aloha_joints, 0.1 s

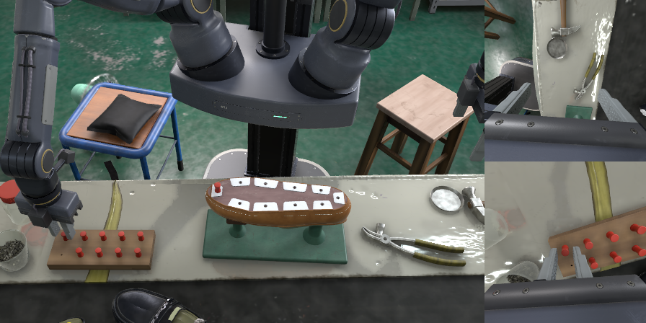R joints 20 55 5 78 -33 46 6, 547 -334 50, 0 0 -100, 0 100 0, 25. L joints 23 -2 -15 116 -20 56 -107, 276 432 256, 0 0 -100, 98 19 0, 110. Torso joints 478. Base. Camera 1009 159 886, -66 -15 -74, -23 97 0
[0.393, -0.043, -0.263, 2.022, -0.349, 0.970, -1.866, 1.00, 0.345, 0.954, 0.088, 1.356, -0.574, 0.809, 0.099, 0.23, 0.478, 0.000, 0.000, 0.000]

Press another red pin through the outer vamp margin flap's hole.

[0.394, -0.043, -0.263, 2.022, -0.349, 0.970, -1.867, 1.00, 0.349, 0.977, 0.081, 1.350, -0.579, 0.790, 0.102, 0.23, 0.478, 0.000, 0.000, 0.000]
